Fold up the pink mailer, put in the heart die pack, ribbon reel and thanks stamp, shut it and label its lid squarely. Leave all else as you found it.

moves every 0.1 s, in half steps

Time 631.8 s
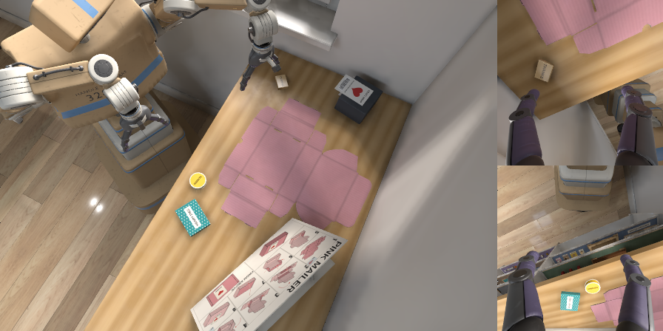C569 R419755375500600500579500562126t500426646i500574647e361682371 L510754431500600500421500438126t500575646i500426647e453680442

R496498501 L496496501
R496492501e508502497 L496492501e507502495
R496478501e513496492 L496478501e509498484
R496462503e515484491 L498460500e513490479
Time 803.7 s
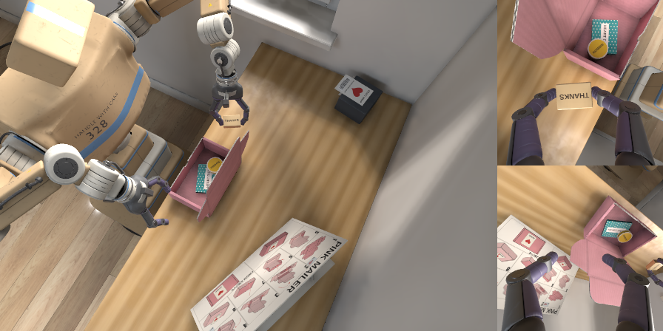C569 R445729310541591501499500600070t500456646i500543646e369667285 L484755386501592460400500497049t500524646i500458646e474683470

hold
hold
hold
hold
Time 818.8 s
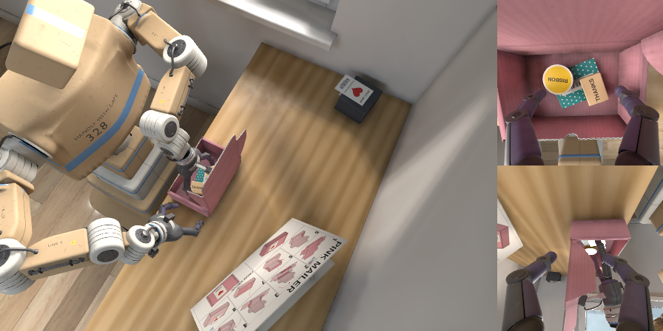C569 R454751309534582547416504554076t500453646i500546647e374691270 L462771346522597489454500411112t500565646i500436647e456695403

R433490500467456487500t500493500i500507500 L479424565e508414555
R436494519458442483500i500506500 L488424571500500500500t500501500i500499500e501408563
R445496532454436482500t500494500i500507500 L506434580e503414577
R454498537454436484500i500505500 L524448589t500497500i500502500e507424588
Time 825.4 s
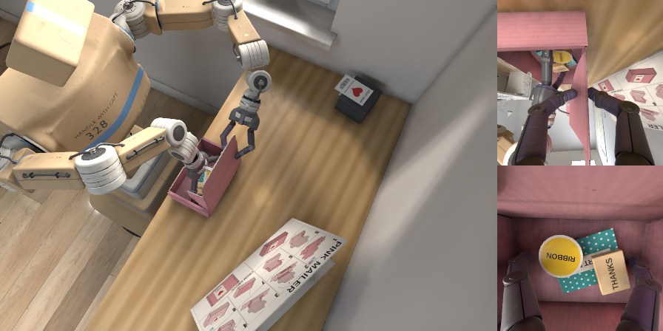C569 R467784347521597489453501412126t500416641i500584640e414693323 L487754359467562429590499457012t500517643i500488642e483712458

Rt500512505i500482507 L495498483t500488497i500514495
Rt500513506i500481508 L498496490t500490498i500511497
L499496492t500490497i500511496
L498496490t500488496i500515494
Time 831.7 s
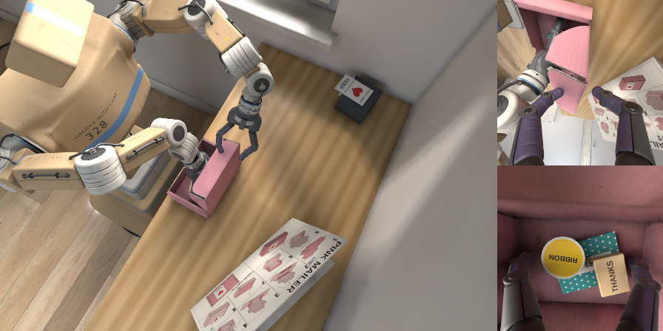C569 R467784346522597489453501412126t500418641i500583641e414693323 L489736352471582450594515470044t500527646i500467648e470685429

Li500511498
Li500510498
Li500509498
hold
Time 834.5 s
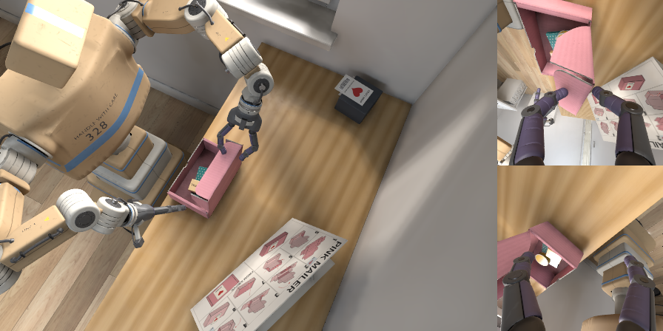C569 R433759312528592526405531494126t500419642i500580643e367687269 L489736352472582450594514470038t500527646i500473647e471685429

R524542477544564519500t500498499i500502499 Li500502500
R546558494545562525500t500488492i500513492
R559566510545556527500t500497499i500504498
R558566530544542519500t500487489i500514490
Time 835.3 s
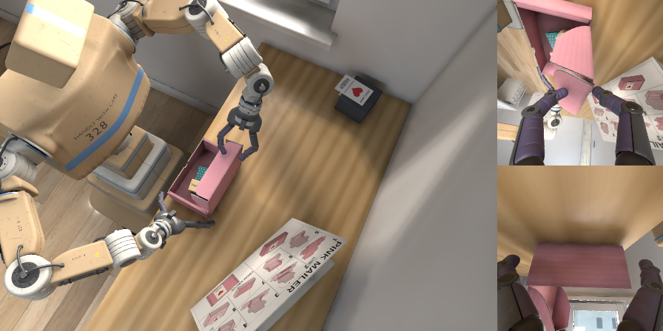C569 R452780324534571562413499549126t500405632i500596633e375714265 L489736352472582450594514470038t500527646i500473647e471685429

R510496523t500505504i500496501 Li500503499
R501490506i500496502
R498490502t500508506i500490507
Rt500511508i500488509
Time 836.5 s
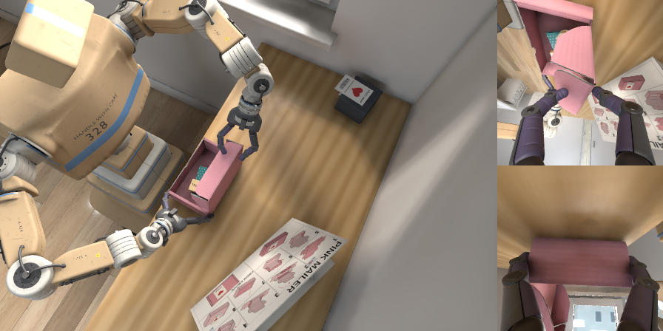C569 R453779325535569563412500548126t500419642i500579643e375716265 L489736352472582450594514470037t500527646i500474646e471685429

Rt500512505
hold
hold
L478512514497504496500
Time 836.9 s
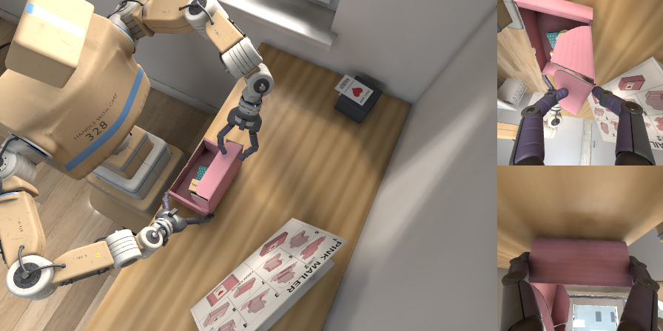C569 R453779325535569563412500548126t500419642i500579643e375716265 L489736352472582450594514470037t500527646i500474646e471685429

L457520524497512492500t500501500i500501501
L449522531494514491500i500500501
L448522529494514491500t500502500i500499501
L452526527494516491500i500499500e519522548
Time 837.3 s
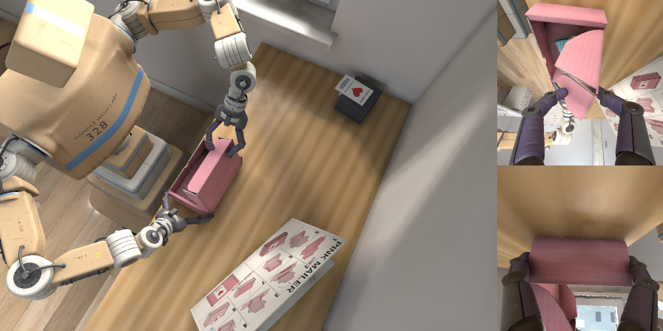C569 R453779325535569563412500548126t500419642i500579643e375716265 L479741357472582450591506460040t500529646i500473647e477690442

L453534522494518491500t500503500i500496500
L454542518497516492500t500503499i500496499
L460546513497512494500t500505499i500494499
L465550510t500506499i500493499
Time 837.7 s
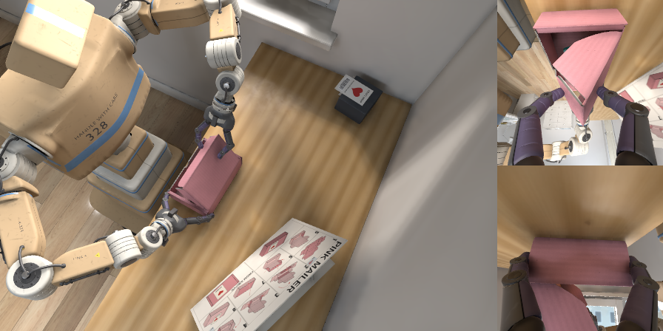C569 R453779325535569563412501548126t500419642i500579643e375716265 L470749360472582450587500451052t500535646i500466646e480695449

L471552507t500507500i500491500
L479550506497508496500t500507500i500492500
L487546508494516491500t500506500i500493500
L494536511492524487500t500504500i500497500
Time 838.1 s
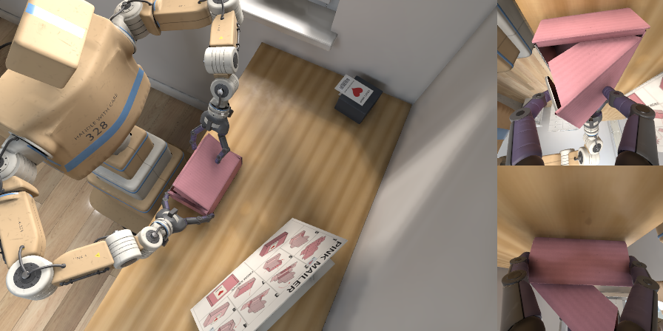C569 R453779325535569563412500548126t500419642i500579643e375716265 L467758361472582450583494445074t500544645i500454646e482702451

L497532515491528483500t500497500i500505500
L493530516494524487500t500491501i500514500
L491528516496516490500
L492520512t500492500
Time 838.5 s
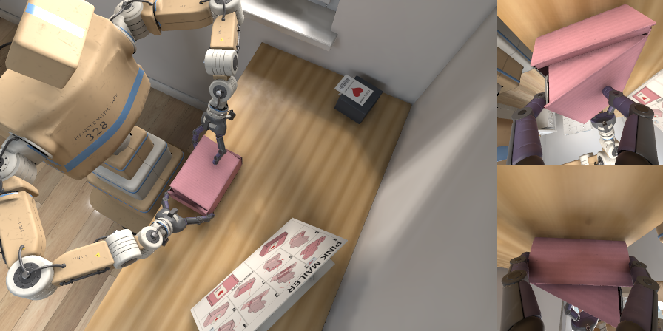C569 R453779325535569563412500548126t500419642i500579643e375716265 L466763363473582449573483434070t500544646i500458647e482704454

Lt500491499i500509499
L497504505502502502500i500510499
Lt500489499i500511498
Lt500489499i500512498
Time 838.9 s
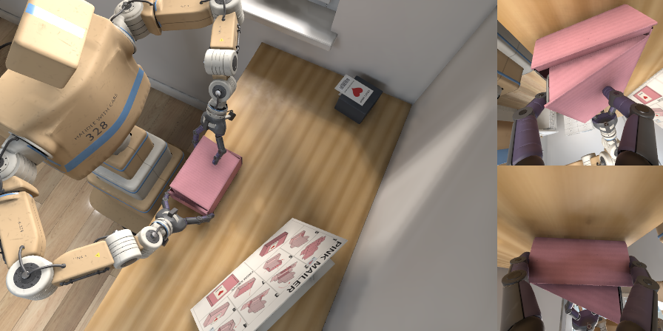C569 R453779325535569563412501548126t500420642i500579642e375716265 L466764363473582449573483434068t500544646i500459647e483705454

Lt500488499i500513498
Lt500486499i500514498
Lt500487499
Lt500491500i500506500
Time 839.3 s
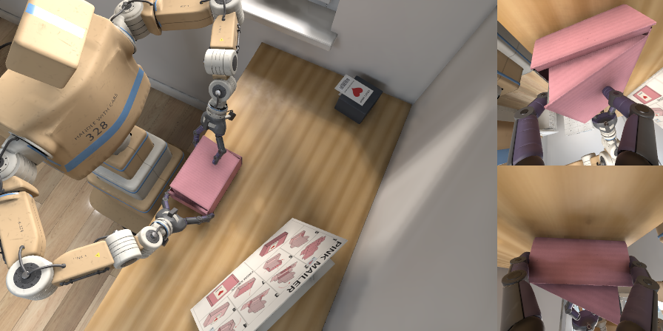C569 R453779325535569563412501548126t500420642i500579642e375716265 L466764363473582449573482434064t500544646i500463646e483705455

Li500503500
L495504505505500503500t500493500i500501500
L489502504508492509500t500494500i500501500
L481498505511482514500t500493500
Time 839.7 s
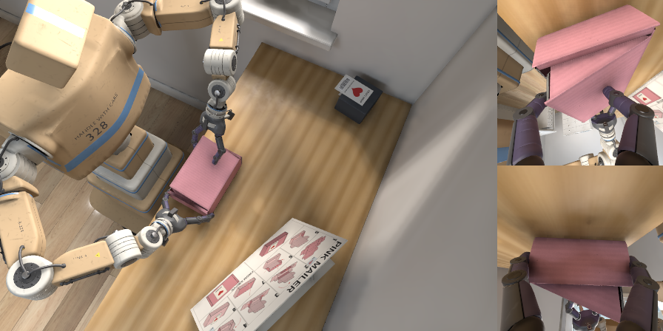C569 R453779325535569563412501548126t500420642i500579642e375716265 L465764364473582449576486436070t500545646i500459647e483705454

L475496506511474518500t500489499i500510499
L472494505512472520500t500486499i500514498
L471496507512474520500i500513498
L467498508511474518500t500488499i500511498
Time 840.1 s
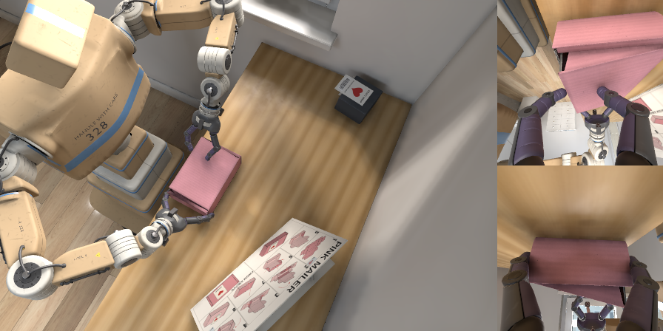C569 R453779325535569563412501548126t500420642i500580642e375716265 L459762364472582449587499451045t500534646i500473645e483706454

L465502510511474516500t500494499i500504499
L465506510509476517500t500499500i500496501
L471514509509480515500t500511501i500485502
L479524508506484511500t500512501i500485502
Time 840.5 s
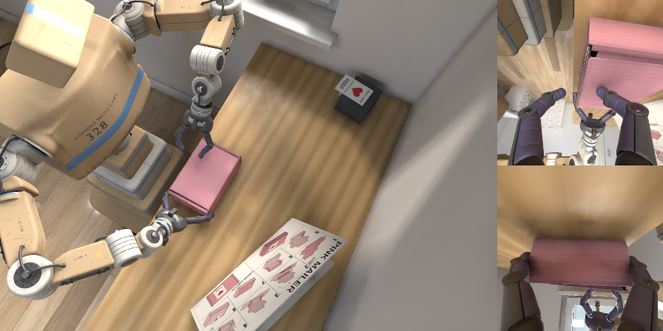C569 R453779325535569563412501548126t500420642i500580642e375716265 L453764366472582450594511466053t500536646i500467646e483707454

L487520506t500510501i500489501
L494510503503496504500t500507500
Lt500506500
L498504502502500502500
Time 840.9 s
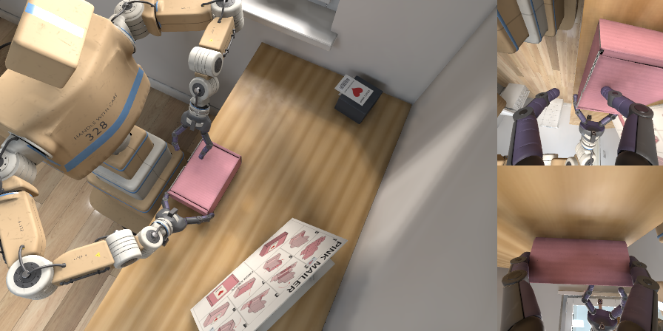C569 R453779325535569563412501548126t500420642i500580642e375716265 L452766366473582449594513469065t500541645i500459647e483709454

Rt500510504i500486505 L501502504
Rt500504502i500494503 L505474507t500504501
R498494500t500499500i500501500 L510436512500498500500t500499501i500503500e494460513
R496460501496502503500t500497498i500502498 L525424528494492499500t500494500i500507499e492458544
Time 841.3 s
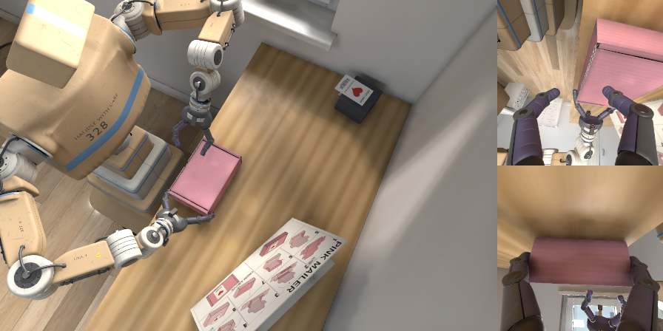C569 R453778325535570563412500548126t500418641i500582642e375716265 L454758368474582449595512470066t500543646i500460647e483705456

R494420501491502506500t500501500i500498500 L546436551491486497500t500486498i500517497
R492416501489502506500t500499499i500500499 L560448567487482496500t500495500i500504500
R494438501491500506500t500497498i500503498e508448513 L565454570487480496500t500497500i500504500
R494456499493500505500t500495497i500504498e506458509 L567454571487478496500t500492499i500511499
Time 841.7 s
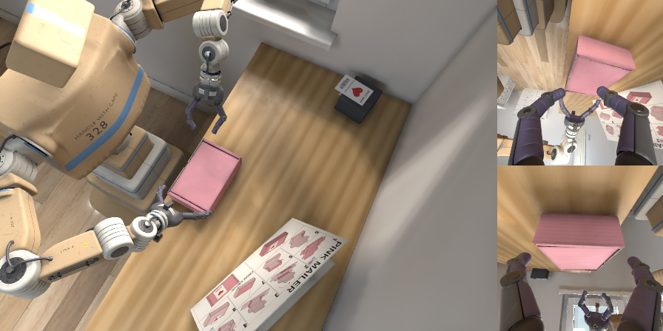C569 R452765325533574558413500549126t500417640i500582640e375705266 L465749379482578440598508481049t500535646i500469646e480702475

R493466495494500503500t500500501i500502500e503472508 L565456570487480496500t500499500i500501500
R491470495496500503500i500500501 L567454569487480494500t500492499i500510498
R491472495496500503500t500505504i500498502 L565456568489480494500t500500501i500500501
R491470495494500503500t500506504i500496503 L567456569487478496500t500493499i500510498
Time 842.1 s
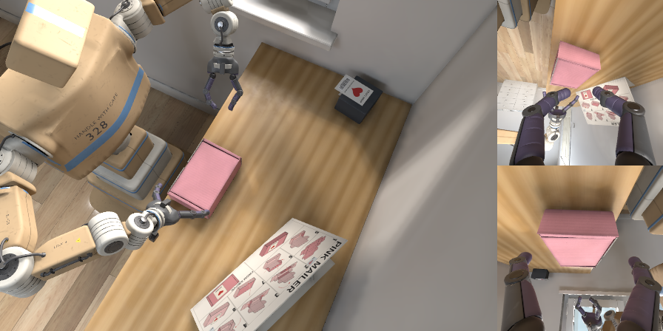C569 R451759324532577556413500549126t500417641i500584641e375700267 L479740393494572431600504495034t500528645i500477645e472704493

R491472497494500503500i500496503 L565454570487478496500t500497501i500502502
R494480499i500495503 L565456568487480494500t500496501
Rt500503501i500495503 L562456564489480494500t500497501
Rt500500499i500498501 L542470545491486497500t500496499i500505499
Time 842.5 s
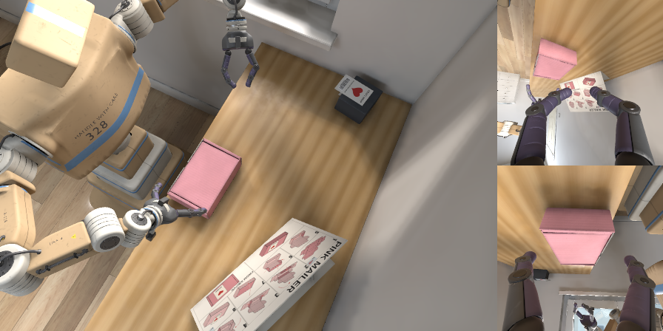C569 R450755323531579554413500549126t500423645i500578644e374698268 L495730409508565424599500511027t500523646i500480647e464707504

Rt500503501i500493503 L515486518498494498500t500498500i500499500
Rt500499500i500501500
Li500497500
Rt500498499i500503499 Li500499500
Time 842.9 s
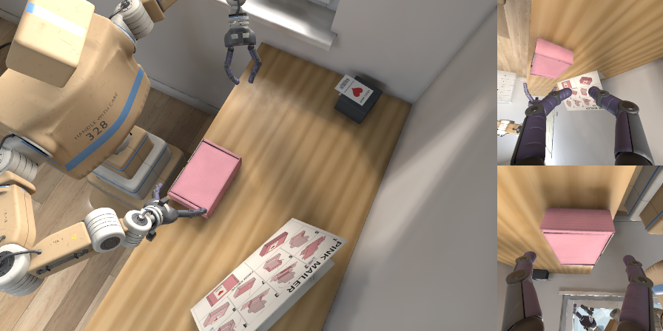C569 R450755323531579554413500549126t500422644i500578645e374698268 L496729410509565424599500512026t500521646i500479646e463707505

hold
hold
L496496499
R498498500
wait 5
B500493500
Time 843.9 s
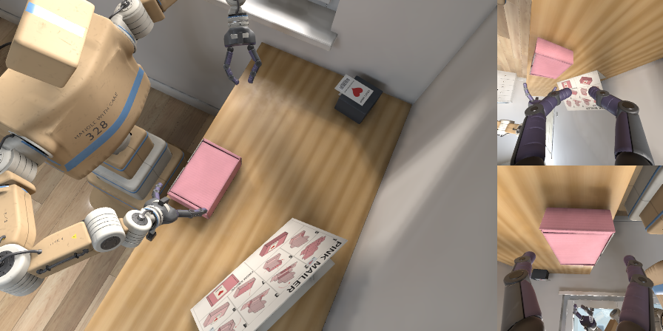C569 R450755323531579554413500549126t500421644i500578645e375698268 L496729410509565424599500512026t500521646i500479646e463707505

B501478500
B501462501
B501453501
B501454501
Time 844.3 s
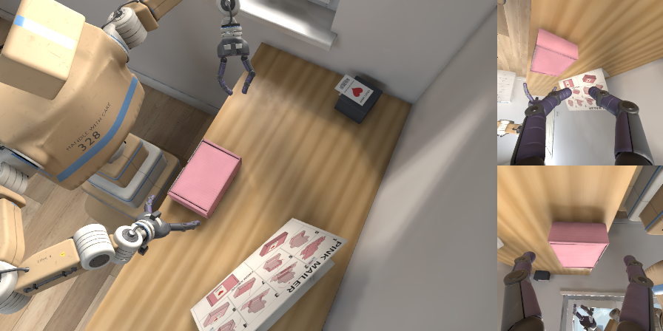C569 R444755311530579554413500549126t500421644i500578645e368698256 L489729397509565424599500512026t500521646i500479646e458706493

B502462500
B501477500
R501496508
hold
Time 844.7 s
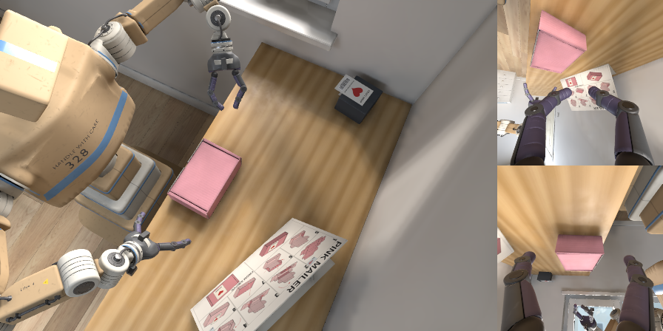C569 R439755301531578554413500549126t500421644i500578645e365698247 L485729388510565425599500512026t500521646i500479646e452707484

hold
hold
hold
R496498499
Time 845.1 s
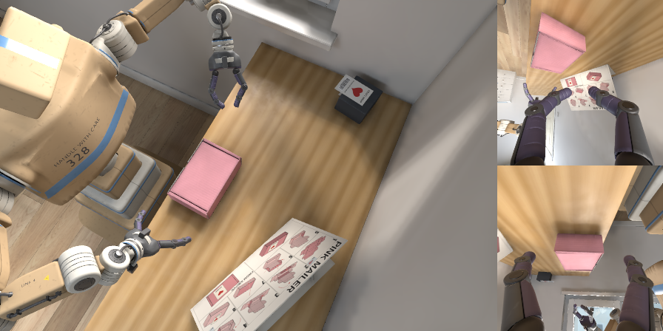C569 R440755302530579554413500549126t500421644i500578645e364698247 L485729389509565424599500512026t500521646i500479646e453707484

hold
L498498502
hold
hold
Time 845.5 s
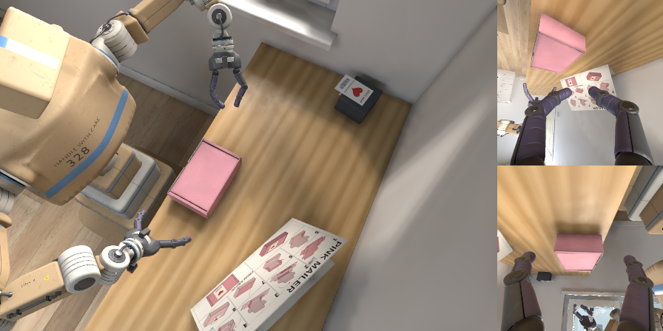C569 R440755303530579554413500549126t500421644i500578645e364698247 L485729389509565424599500512026t500521646i500479646e453707484

hold
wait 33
L497460507502502479500
L503428518504498463500
L523440526500476476500
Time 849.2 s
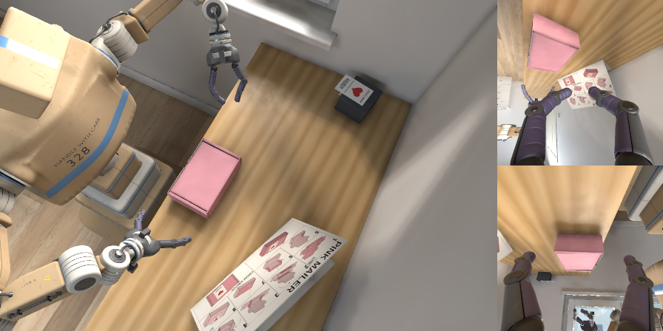C569 R440755303530579554413500549126t500421644i500578645e364698247 L486725390515564425599491512026t500521646i500479646e452705485

L550478532490454504500
L569500537481438520500
R500498500 L574510538480432526500
L574510538479430528500
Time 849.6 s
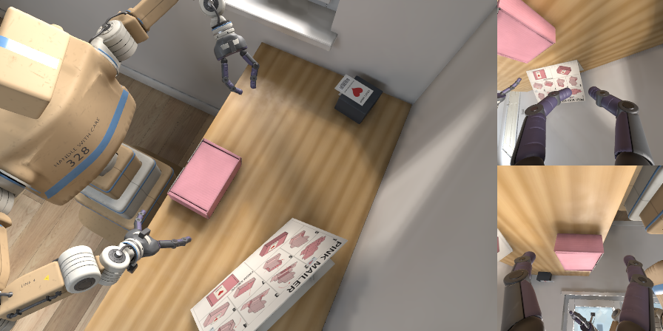C569 R440755303530579554413500549126t500421644i500578645e364698247 L500721398541560431587498550026t500521646i500479646e450706487

L573510536479430528500
L573512536477430528500
L575510535474430525500
L576510537467432518500
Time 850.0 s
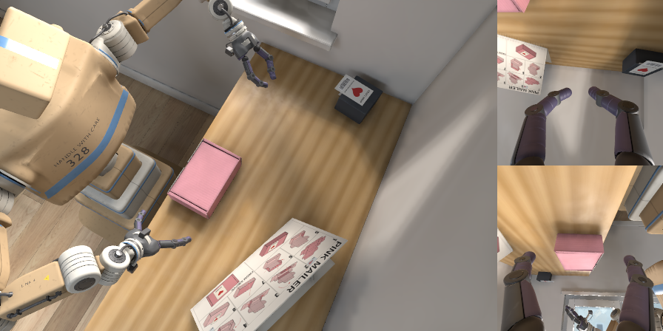C569 R440755303530579554413500549126t500421644i500578645e365698247 L516723407560559446551525583026t500521646i500479646e452706485

L573512536459436511500
L576512537455436508500
L576512537452436506500e504510497
L573512536452438506500
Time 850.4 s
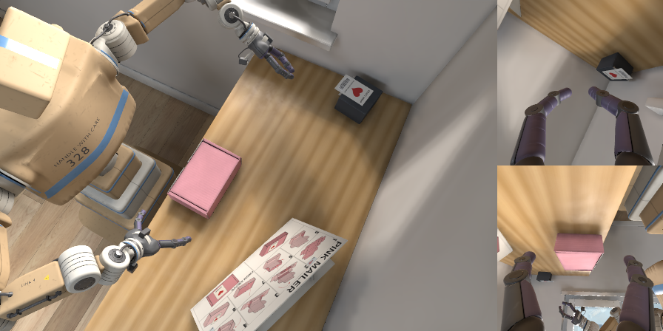C569 R440755303530579554413500549126t500421644i500578645e364697247 L531726414575551458514550586026t500521646i500479646e452709485

L576512537452438506500
L576520537454444506500
L576526541456452506500
L575536546459464507500
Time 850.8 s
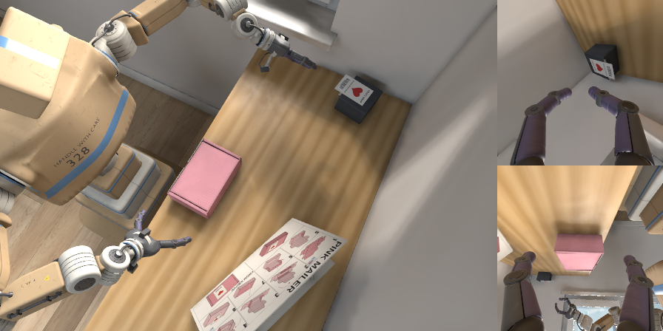C569 R440755302530579554413500549126t500421644i500578645e364697247 L549730424587544478476577559026t500521646i500479646e455711482

L574546552461474509500
L571552555463480509500
L568552553467484506500
L543534535478492504500
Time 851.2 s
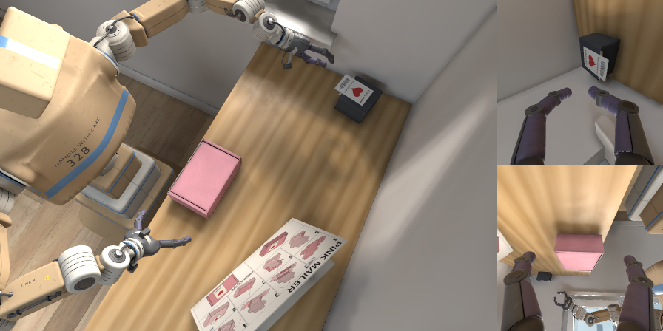C569 R440755303530579554413500549126t500421644i500578645e364697247 L565741435588544481463587532026t500521646i500479646e457716480

L514510512
hold
hold
hold
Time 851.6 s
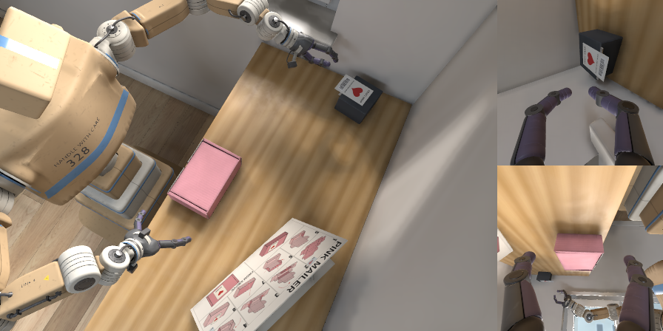C569 R440755303530579554413500549126t500421644i500578645e364697247 L567743437587544480463588529026t500521646i500479646e457717480

hold
hold
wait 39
L498502498497500496500
L502536498489500486500
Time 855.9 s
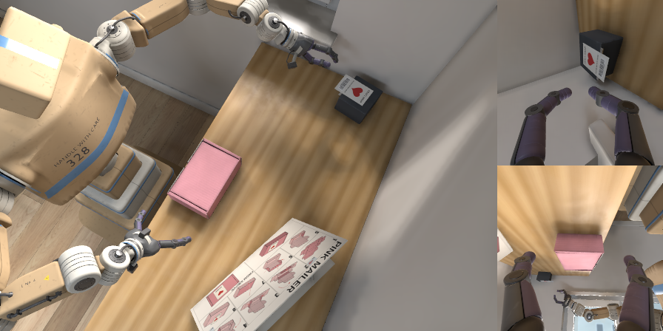C569 R440755303530579554413500549126t500421644i500578645e364697247 L567743437588543479463588529026t500521646i500479646e457717480

L504572499479500475500
L506592501474500470500e494552503
L508586501474500468500
L519572495479500471500
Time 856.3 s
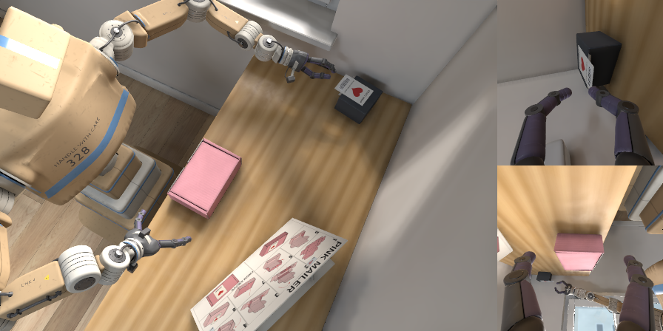C569 R440755303530579554413500549126t500421644i500578645e364698247 L570761436594520474482598512026t500521646i500479646e455726481

L530556489484500476500
L538532485489500484500
L536516486494500489500t500499500i500501500
L532504488
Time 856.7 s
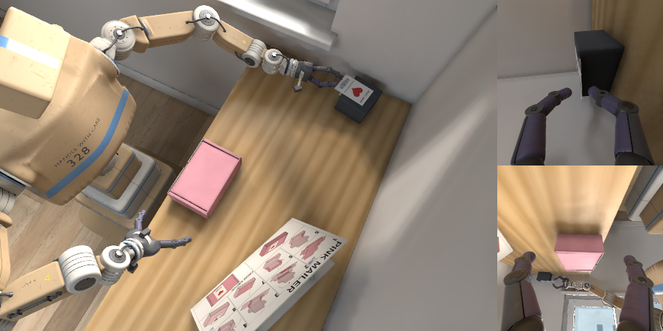C569 R440755303530579554413500549126t500421644i500578645e364698247 L577767434596509473492600506025t500521646i500479646e461737470

L529500489
L517496493
hold
hold
Lt500495500i500505500
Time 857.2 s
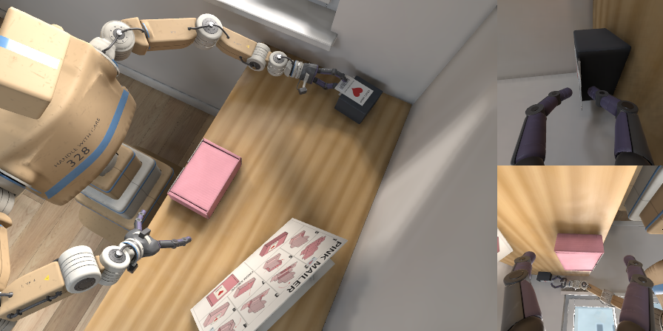C569 R440755303530579554413500549126t500421644i500578645e364697247 L582768433596508473493600506024t500520646i500480646e463740464

hold
Lt500495500i500505500
Lt500495500i500505500
Lt500495500i500505500
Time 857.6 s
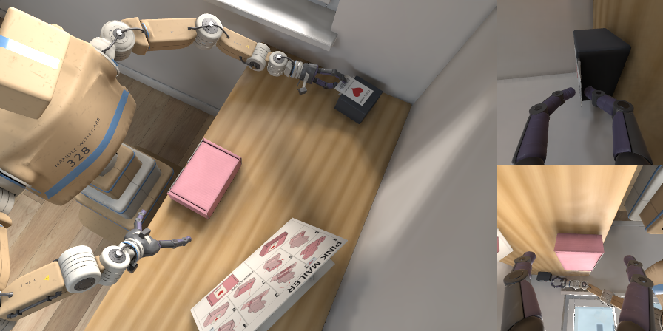C569 R440755303530579554413500549126t500421644i500578645e364697247 L582768433596508473493600506012t500514646i500486646e463740464

Lt500495500i500505500
Lt500495500i500505500
Lt500495500i500505500
Lt500496500i500505500
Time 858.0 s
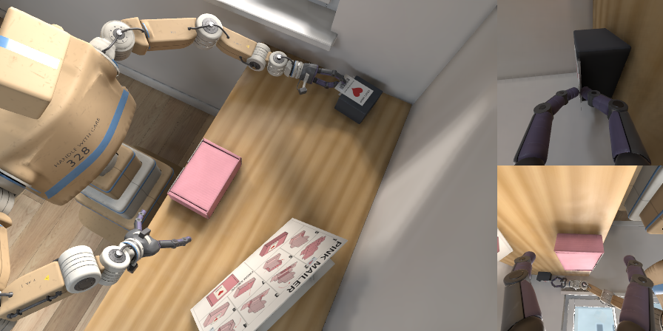C569 R440755303530579554413500549126t500421644i500578645e364697247 L582768433596508473493600506000t500507646i500491647e463740464

Lt500499499i500502499
Lt500496498i500506497
Lt500493496i500509495
hold
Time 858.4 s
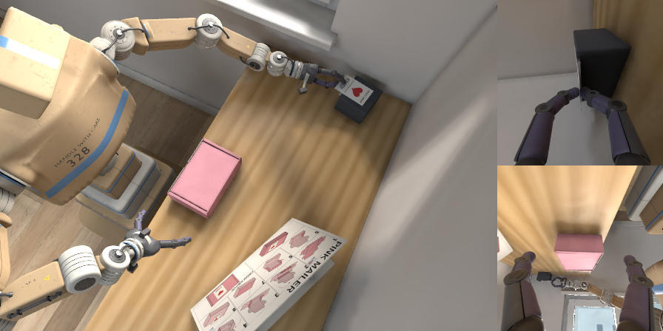C569 R440755303530579554413500549126t500421644i500578645e364697247 L582768433596508473493600506000t500506646i500493646e463740464

Lt500494497
hold
hold
hold
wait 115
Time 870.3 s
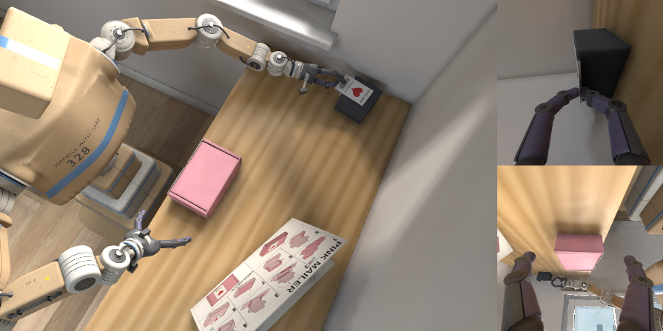C569 R440755303530579554413500549126t500421644i500578645e364697247 L582768433596508473493600506000t500506645i500493646e463740463

L490478502
L484460503
L478438504
L476424500
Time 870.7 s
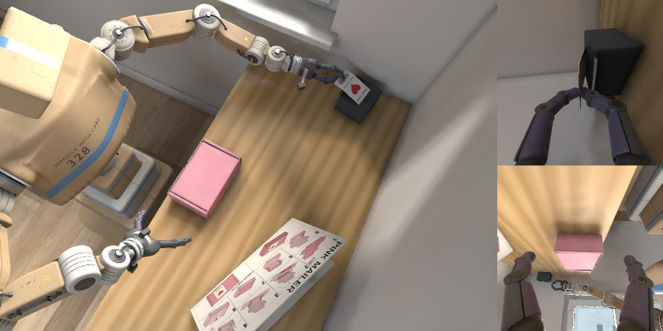C569 R440755303530579554413500549126t500421644i500578645e364697247 L579760434596508473493600506000t500506645i500493646e462735469

L471432483498502502500
L463454462497504505500
L450480438495504505500e496484513
L441500419493506505500e500494502
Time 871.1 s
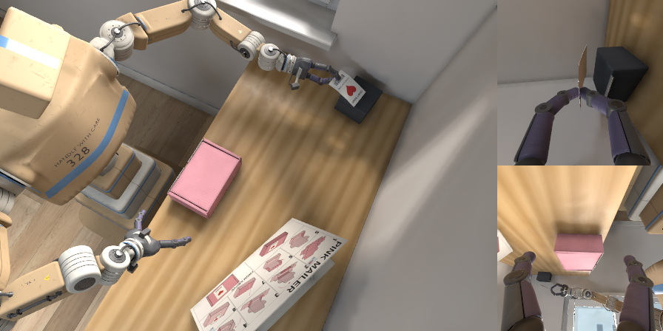C569 R440755303530579554413500549126t500421644i500578645e364698247 L571753424595511471490599503000t500506645i500493646e459729476

L437512409493506507500
L435514408491506508500
L433514406493508507500
L433514410493508507500
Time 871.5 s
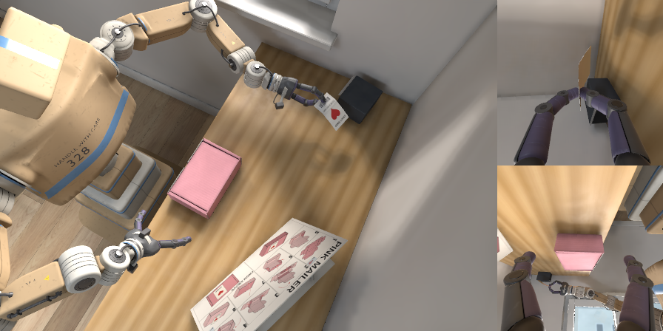C569 R440755303530579554413500549126t500421644i500578645e364698247 L558756405593514466484599498000t500506645i500493646e459731475

L432508412495508505500e512512476
L428502411496510503500e512510476
L424494414498512500500e512510476
L420492417498514498500e512514474
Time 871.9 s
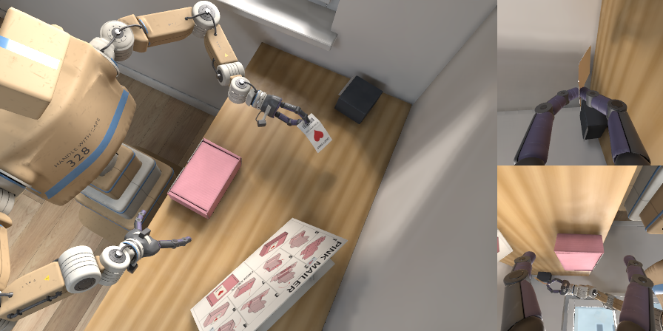C569 R440755302530579554413500549126t500421644i500578645e364698247 L543757387590515459482598497000t500506645i500493646e462733471

L421484422499514496500
L417482423501516494500
L415480423501516494500
L417480423501516494500e513518457
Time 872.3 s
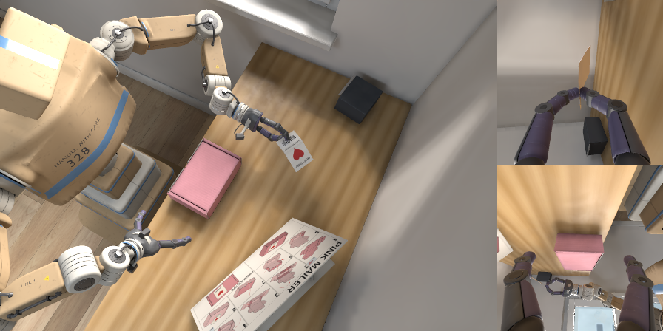C569 R440755302530579554413500549126t500421644i500578645e364698247 L527754370586512450485599499000t500506645i500493646e463737465

L417480423501516494500e515516449
L415478423501516494500e514520443
L416480425503514493500e513526435
L415478423503516491500e510526427
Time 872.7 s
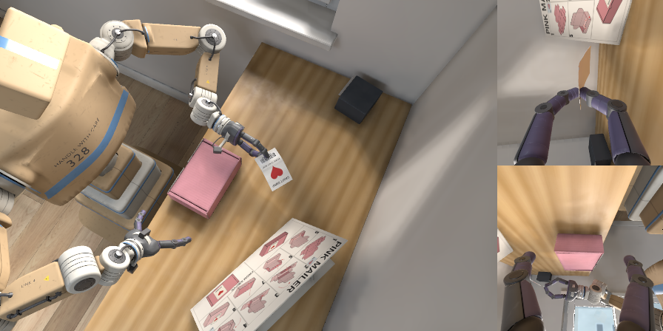C569 R440755302530579554413500549126t500421644i500578645e364698247 L510750354580510441490599502000t500506645i500493646e466741454

L415480422501516492500e506526420
L417480423501516494500e502526416
L416482425501514494500e497526411
L416478425501514494500e490524408
